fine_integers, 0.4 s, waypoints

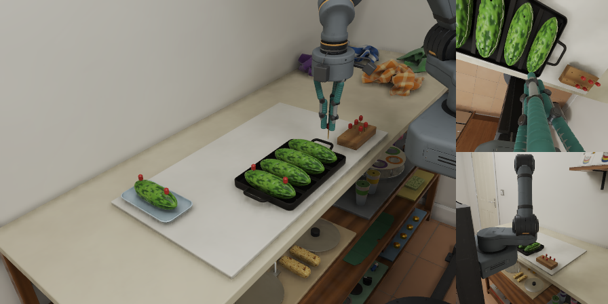R 366 134 147, 0 -1 -100, 92 -40 1, 11. Base. Camera -146 1034 671, 61 -61 -51, -73 -68 -6
36609,13407,14705,26146,17185,-116,1058,0,0,0

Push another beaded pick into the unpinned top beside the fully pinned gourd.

36627,24503,13515,26167,17201,41,742,3,-1,-1
